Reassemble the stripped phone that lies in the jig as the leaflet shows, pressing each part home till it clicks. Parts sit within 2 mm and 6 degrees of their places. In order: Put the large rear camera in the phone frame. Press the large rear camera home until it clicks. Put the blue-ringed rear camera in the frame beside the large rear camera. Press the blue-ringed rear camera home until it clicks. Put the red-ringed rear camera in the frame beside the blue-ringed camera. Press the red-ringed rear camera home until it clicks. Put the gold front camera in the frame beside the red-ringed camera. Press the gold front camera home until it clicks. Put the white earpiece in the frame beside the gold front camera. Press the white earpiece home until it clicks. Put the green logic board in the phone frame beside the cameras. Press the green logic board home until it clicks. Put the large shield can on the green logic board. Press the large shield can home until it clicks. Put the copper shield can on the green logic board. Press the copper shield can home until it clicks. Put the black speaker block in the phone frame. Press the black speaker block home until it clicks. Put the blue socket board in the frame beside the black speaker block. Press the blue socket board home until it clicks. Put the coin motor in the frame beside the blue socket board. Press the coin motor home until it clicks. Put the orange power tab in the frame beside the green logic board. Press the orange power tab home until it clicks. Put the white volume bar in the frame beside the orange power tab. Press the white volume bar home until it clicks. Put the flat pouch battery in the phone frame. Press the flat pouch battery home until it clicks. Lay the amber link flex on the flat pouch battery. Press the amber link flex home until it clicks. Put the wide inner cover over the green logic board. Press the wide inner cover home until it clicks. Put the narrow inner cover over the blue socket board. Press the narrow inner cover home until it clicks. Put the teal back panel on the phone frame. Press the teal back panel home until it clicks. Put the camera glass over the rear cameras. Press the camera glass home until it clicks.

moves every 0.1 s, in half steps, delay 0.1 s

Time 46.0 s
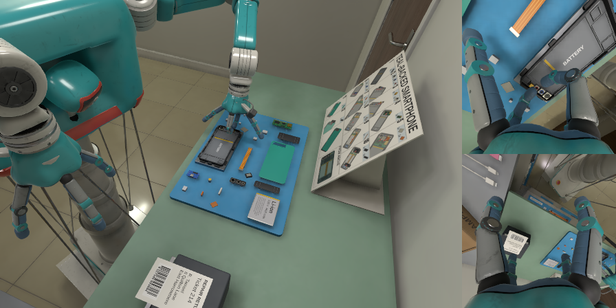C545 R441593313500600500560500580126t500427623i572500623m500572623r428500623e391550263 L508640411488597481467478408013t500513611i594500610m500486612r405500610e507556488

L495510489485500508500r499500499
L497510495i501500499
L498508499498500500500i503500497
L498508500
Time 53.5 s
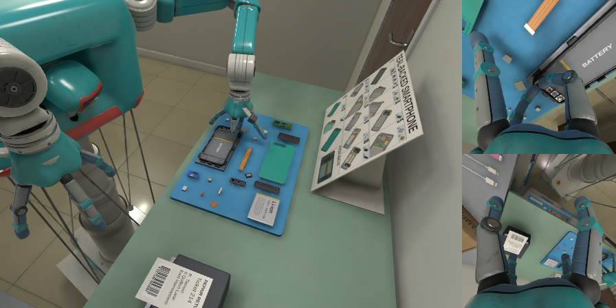C545 R441593312500600500560500580126t500427623i572500623m500572623r428500623e391550263 L513642415502600498463499407004t500508611i589500615m500491611r410500613e510559483

L498504500
hold
L500500500t500499499i503500498m500502499
Li501500499m500501500
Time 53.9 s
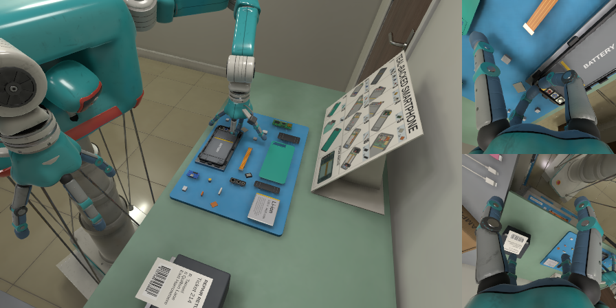C545 R441593312500600500560500580126t500427623i572500623m500572623r428500623e391550263 L513643415502600498463499407004t500508611i589500615m500491611r410500613e511559483

Lt500501500i501500500m500499500
Lt500502500m500497500
Lt500504500m500496500
Li499500501m500496501
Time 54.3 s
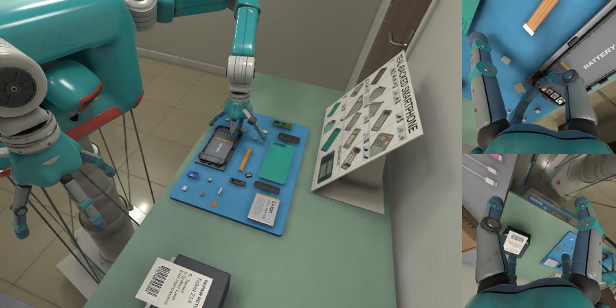C545 R441593312500600500560500580126t500427623i572500623m500572623r428500623e391550263 L513643415502600498463499407007t500511611i589500614m500490610r410500613e511559483

Li501500500m500496501
Lm500497502
Lm500497502
Lm500497502
Li501500499
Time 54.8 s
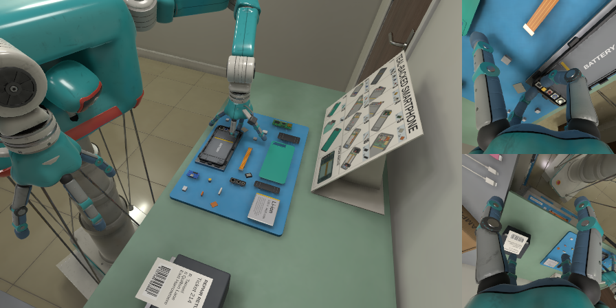C545 R441593312500600500560500580126t500427623i572500623m500572623r428500623e391550263 L513643415502600498463499407012t500513611i587500616m500487611r410500613e511559483

Li501500499m500497502
Lm500497502
L498498500
L498488499496500501500m500497502
L494478493490500502500
L492478485481500505500i505500496m500500501r498500499
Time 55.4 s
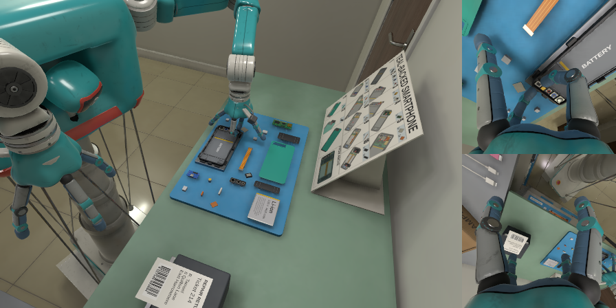C545 R442593312500600500560500580126t500427623i572500623m500572623r428500623e391550263 L512641414502600494463495407015t500513611i586500617m500485612r410500613e510558484

L489486480475500508500i507500494m500502499r496500497
L491494480473500509500i506500496r495500497
L491500480473500509500r496500497
L492506484477500508500i507500494
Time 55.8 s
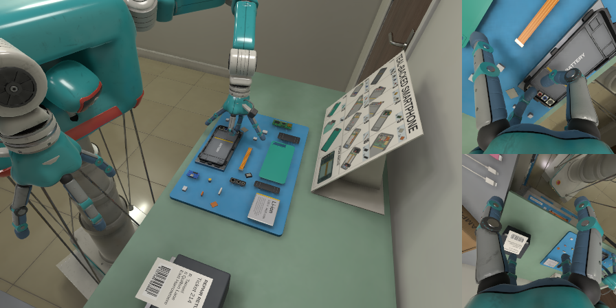C545 R441593312500600500560500580126t500427623i572500623m500572623r428500623e391550263 L510640409495597475464475410013t500513611i590500614m500486612r405500609e507557489

L493510489485500506500i505500496r499500499
L497510495492500502500i504500496e501498498
L498508499e503500495
L498506500i501500499
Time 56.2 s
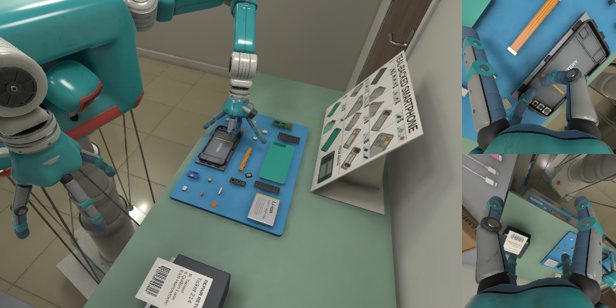C545 R441593312500600500560500580126t500427623i572500623m500572623r428500623e391550263 L510642407493595468465468412012t500513611i594500610m500487611r404500609e507557489

L499510502i503500497
L499514502i503500497
L498514500i503500497m500498502
L498516499i502500498
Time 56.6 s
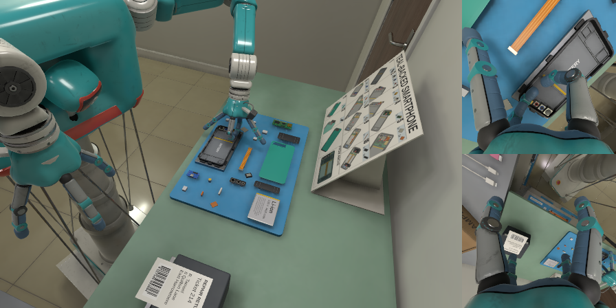C545 R441593313500600500560500580126t500427623i572500623m500572623r428500623e391550263 L510643408494595469465469412009t500513611i594500611m500490608r404500609e507558489

L498516499m500495504
Li502500498m500494505
hold
Li502500498m500493506
Lm500492507
Li502500498m500491507
L498500499i502500498m500491507
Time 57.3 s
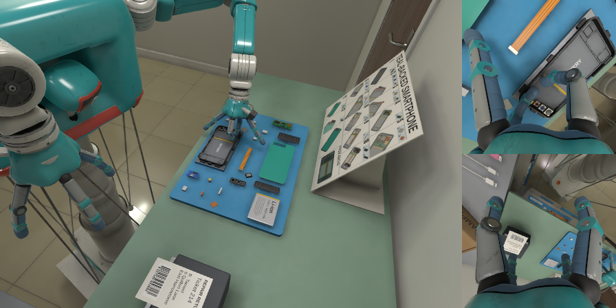C545 R441593313500600500560500580126t500427623i572500623m500572623r428500623e391550263 L510643408495595470465470411009t500513611i592500612m500490609r404500609e507558489

L500482500i504500496m500490507
L512464507500500502500m500491506
L529450517506500499500m500498501
L549454531510500498500m500504497
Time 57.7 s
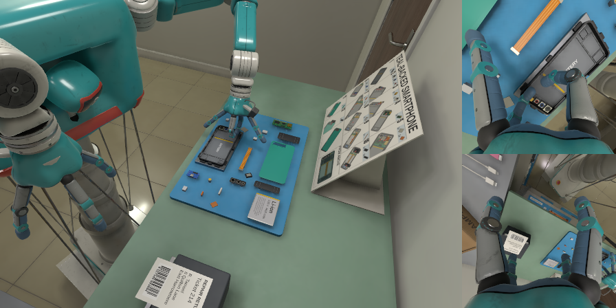C545 R442593312500600500560500580126t500427623i572500623m500572623r428500623e391550263 L512638409494595470465470411018t500513611i592500612m500481616r404500609e506555490

L568464539514500498500m500505496
L577478542518500498500
L579488544517500496500m500502498
L582496545517498496500
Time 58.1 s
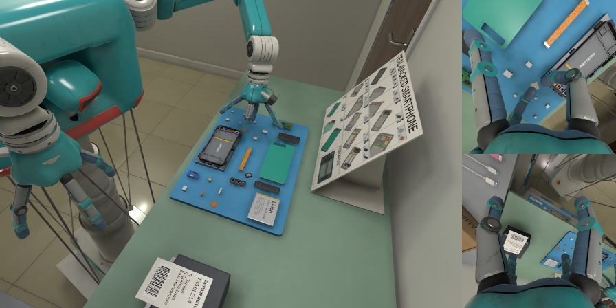C545 R442593312500600500560500580126t500427623i572500623m500572623r428500623e391550263 L527632417496598481464481409014t500513611i592500612m500486612r404500609e505552491

L579506544517498496500t500505500m500497499
L574518541517500496500m500496500
L570526538516500496500
L555534531512498497500t500507500m500493500e516514475
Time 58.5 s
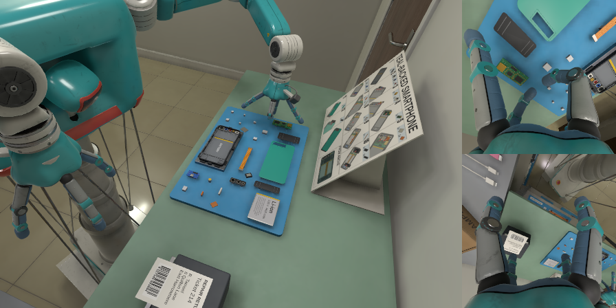C545 R441593312500600500560500580126t500427623i572500623m500572623r428500623e391550263 L544635427498600494464493407020t500517611i592500612m500484611r404500609e508555487

L537538524510498498500e513518480
L522532513t500504500e511520485
L508526506e504512493
L500514502
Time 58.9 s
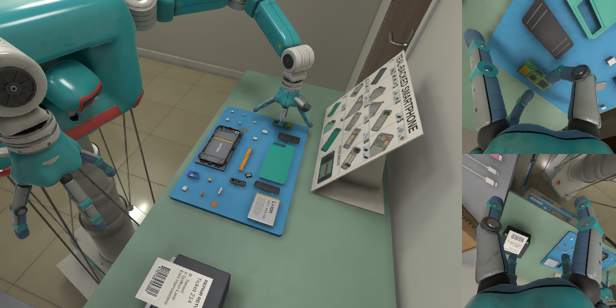C545 R442593313500600500560500580126t500427623i572500623m500572623r428500623e391550263 L552643431499600499465499406032t500523611i592500612m500478611r404500609e510559483

hold
hold
hold
hold
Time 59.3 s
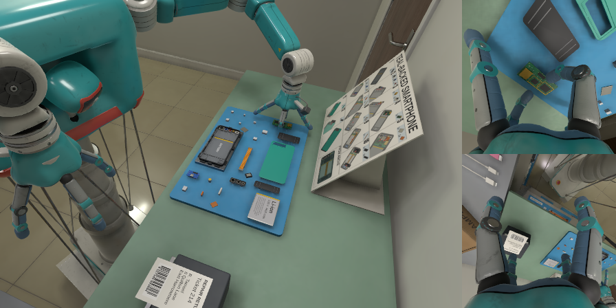C545 R441593312500600500560500580126t500427623i572500623m500572623r428500623e391550263 L552644431500600499465499406032t500523611i592500612m500477611r404500609e510559483

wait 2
L500502502
L500506500
L500508500
L498506500500500498500
L499504502
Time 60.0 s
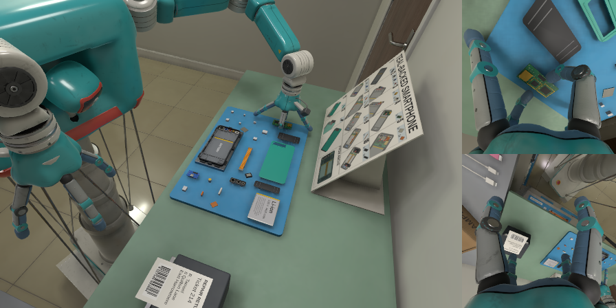C545 R442593312500600500560500580126t500427623i572500623m500572623r428500623e391550263 L552646431500600499465499406032t500523611i592500612m500477611r404500609e511560483

L499502502
hold
hold
Lt500499500m500501500
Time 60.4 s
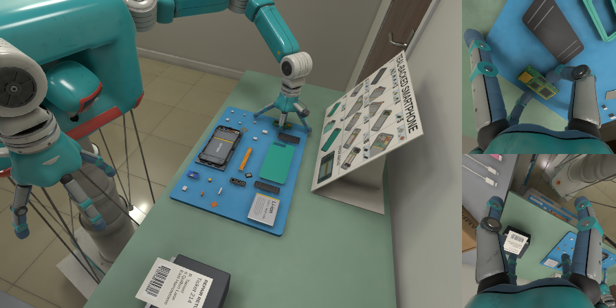C545 R441593312500600500560500580126t500427623i572500623m500572623r428500623e391550263 L552646431500600499465499406031t500522611i592500612m500478611r404500609e511560483

L498498500t500497499i503500498m500504499r502500502
Lt500496500i504500496m500503500r499500500
Lt500496500m500505500
Lt500496501m500504501
Lt500501500m500501500
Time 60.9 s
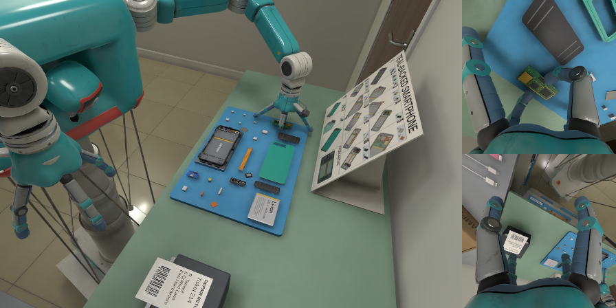C545 R441593312500600500560500580126t500427623i572500623m500572623r428500623e391550263 L552646431500600499465499406025t500519611i595500609m500480612r405500609e511560483

Lt500499499i499500502m500503498r501500501
Li498500502r502500502
Lt500497499i496500503m500504498r503500502
Li495500504r503500502
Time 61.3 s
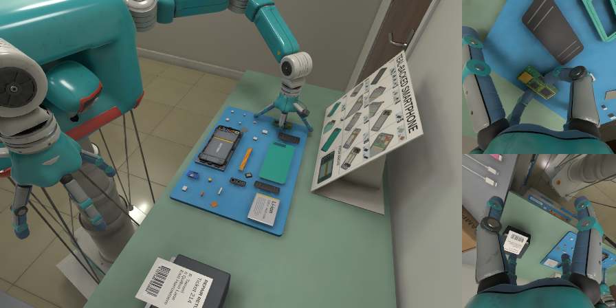C545 R441593312500600500560500580126t500427623i572500623m500572623r428500623e391550263 L552646431500600499465499406025t500519611i594500610m500481611r407500611e511560483

Li495500504r502500502
Lr505500503
Li496500503
L498496500
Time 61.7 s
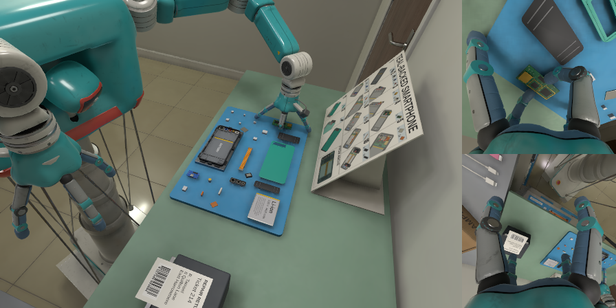C545 R441593312500600500560500580126t500427623i572500623m500572623r428500623e391550263 L552646431500600499465499406025t500519611i589500614m500481611r412500615e511560483

L494484500
L486470495
L464464487
L440472476
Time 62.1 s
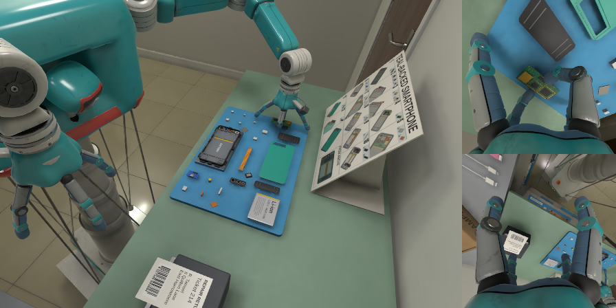C545 R441593312500600500560500580126t500427623i572500623m500572623r428500623e391550263 L548642429500600499465499406025t500519612i587500615m500481611r413500615e510557485

L422480468
L411486465
L406490464
L406494464
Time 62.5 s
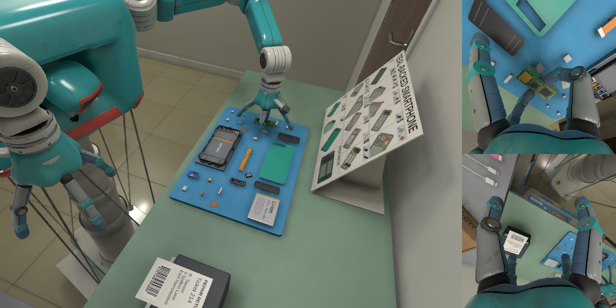C545 R441593312500600500560500580126t500427623i572500623m500572623r428500623e391550263 L530639422501600499465499406025t500519612i587500616m500481611r413500615e508555486

L406498462
L411502465
L422506468
L436508475e514512476
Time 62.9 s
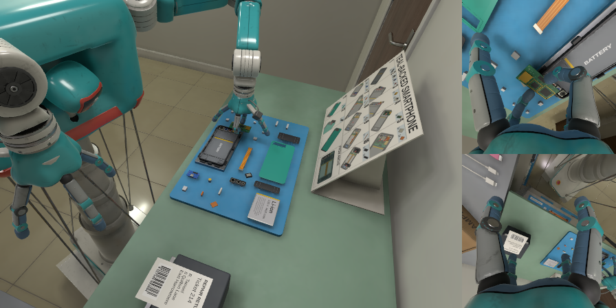C545 R441593312500600500560500580126t500427623i572500623m500572623r428500623e391550263 L511639414500600499465499406025t500519612i587500616m500481611r413500615e511558482

L454512483
L471512491
L487506497
L496500499
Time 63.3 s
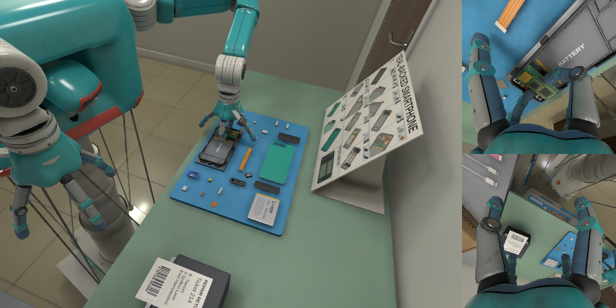C545 R441593312500600500560500580126t500427623i572500623m500572623r428500623e391550263 L504642412500600499465499406025t500519612i587500616m500481611r413500615e513560479

hold
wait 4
L498502500500502500500
L498506500
L498506500
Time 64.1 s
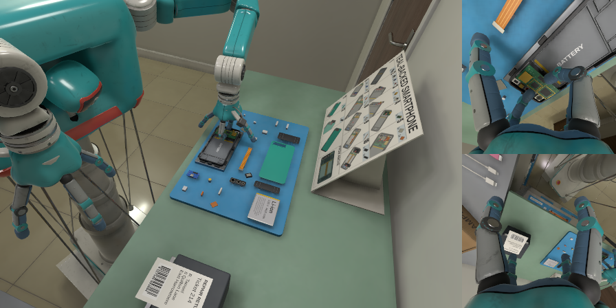C545 R441593312500600500560500580126t500427623i572500623m500572623r428500623e391550263 L504643412500600499464499407025t500519612i587500616m500481611r413500615e513561479

L499504502
hold
Lt500498498m500503499r500500501
Lt500499499m500501500r500500501
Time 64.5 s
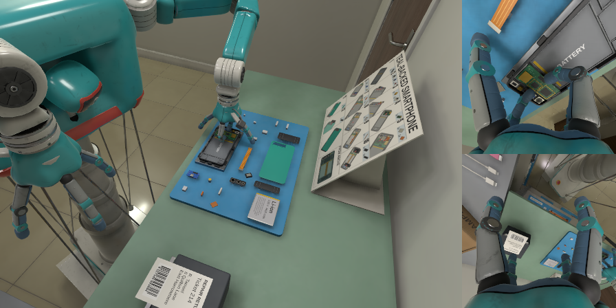C545 R441593312500600500560500580126t500427623i572500623m500572623r428500623e391550263 L504644412500600499464499407025t500519612i587500616m500481611r413500615e513561479

Lt500501500m500499500r501500500
L500500500t500502500m500497500r501500500
Lt500503500m500496500r499500499
Lr499500499
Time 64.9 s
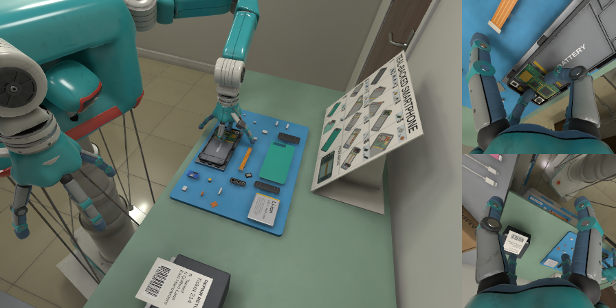C545 R441593312500600500560500580126t500427623i572500623m500572623r428500623e391550263 L504644412500600499464499407026t500521612i587500616m500481610r414500616e513561478

hold
Lm500496502
hold
Lm500495502
hold
Lm500494502
Lm500494503
L499496502m500493503
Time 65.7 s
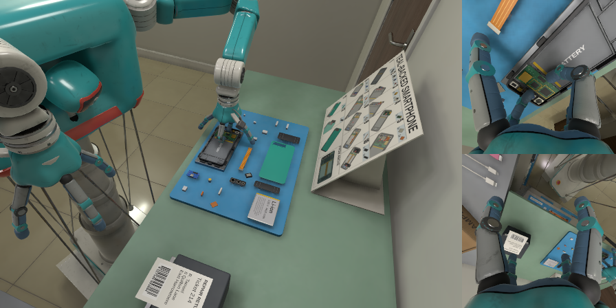C545 R441593312500600500560500580126t500427623i572500623m500572623r428500623e391550263 L504644411500600499464499407029t500523611i587500616m500480610r413500615e513561478

L498484499495500503500
L496474493485500506500m500493503
L493476481476500510500i503500498m500499500r497500498
L490486476468500512500i506500496m500503499r495500497
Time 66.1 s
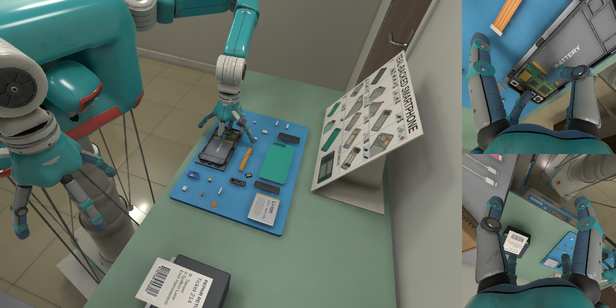C545 R441593313500600500560500580126t500427623i572500623m500572623r428500623e391550263 L503640409496599489465488407035t500523611i588500615m500474613r413500615e511559482

L489492474466500513500i507500495r493500495
L490496476466502513500i505500496r494500496
L493500479472500511500i503500497r496500497
L494504485479500507500i502500498m500501499r498500498
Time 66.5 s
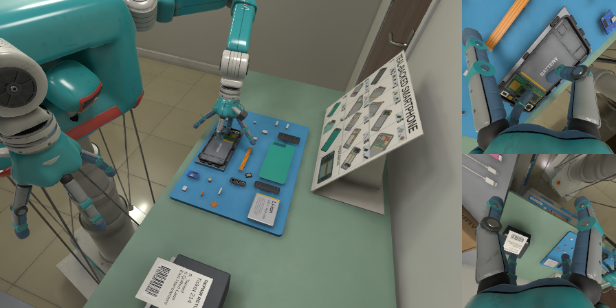C545 R441593312500600500560500580126t500427623i572500623m500572623r428500623e391550263 L501640404488594468466466412033t500523611i594500610m500477612r405500610e508559488

L496506493488500503500i502500498
L498506499496500501500i503500497r498500498
L498508500
L498514500r497500497
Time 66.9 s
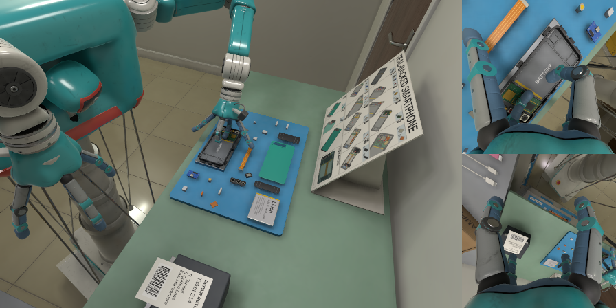C545 R441593313500600500560500580126t500427623i572500623m500572623r428500623e391550263 L501641402486591462467459415031t500523611i594500611m500478610r406500611e508560488

L498518500m500499501r497500497
L498522500r497500497
L498524499m500497504
L497524497m500495505
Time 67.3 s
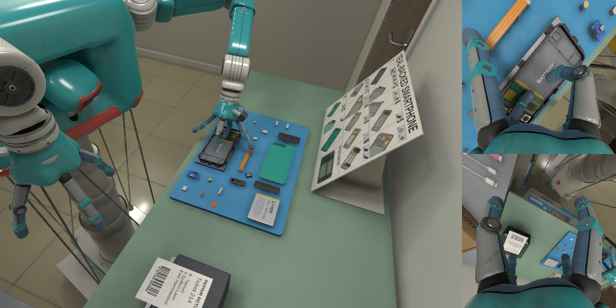C545 R441593313500600500560500580126t500427623i572500623m500572623r428500623e391550263 L501642403487592463467461414027t500523611i593500611m500482607r406500611e508561488

Lm500493507
Lm500492507
Lm500491508
Lm500490508
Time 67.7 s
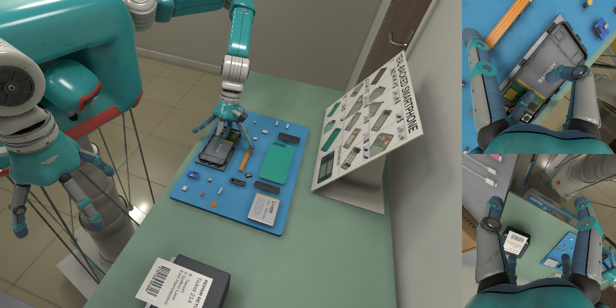C545 R441593313500600500560500580126t500427623i572500623m500572623r428500623e391550263 L501642403487592464467462414027t500523611i593500611m500483608r406500611e508561488

L497518495m500489509
L497506495m500488509
L495488497m500488508
L494466508499502504500m500489506
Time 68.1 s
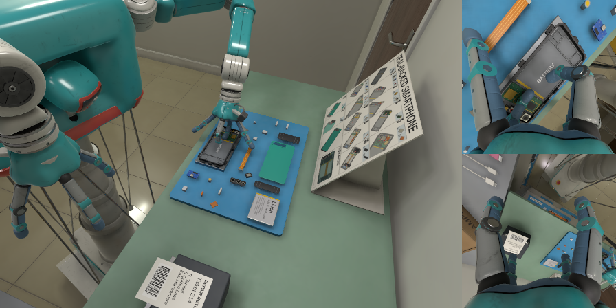C545 R441593312500600500560500580126t500427623i572500623m500572623r428500623e391550263 L501641402486592463467461414032t500523611i593500611m500477614r406500611e508560488

L493448520507502504500m500492503
L489446538517504504500m500502497
L485456553526506504500m500506495
L484472560530504505500m500506495
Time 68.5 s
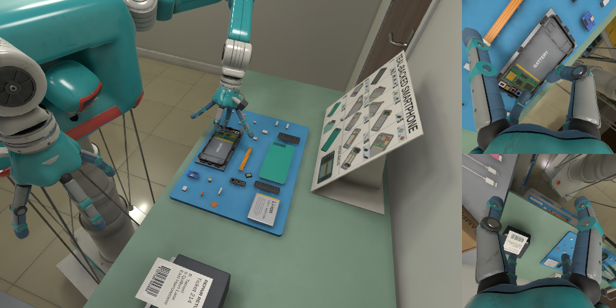C545 R441593312500600500560500580126t500427623i572500623m500572623r428500623e391550263 L498630412482596478465473410035t500523611i593500611m500475613r406500611e505553491

L485486562533504506500m500504497
L486502559533502506500
L485514555530502505500e503498495
L487526547526502504500
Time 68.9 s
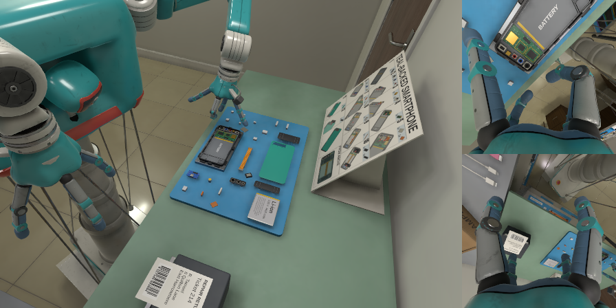C545 R441593313500600500560500580126t500427623i572500623m500572623r428500623e391550263 L495632425478598501465493407032t500523611i593500611m500477611r406500611e504551492

L490532535519500501500
L495532522513500501500
L499526511
L499514502
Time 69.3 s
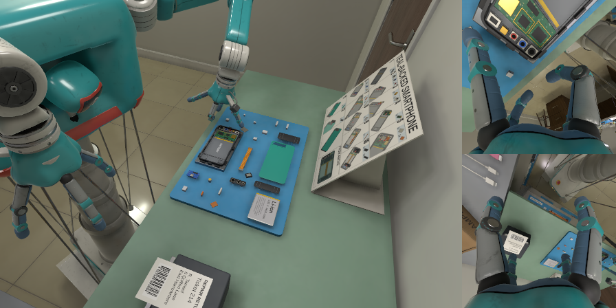C545 R441593312500600500560500580126t500427623i572500623m500572623r428500623e391550263 L494639429477597508464500407032t500523611i593500611m500477611r406500611e506554490

hold
hold
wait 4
L500504502
L500510502500498502500
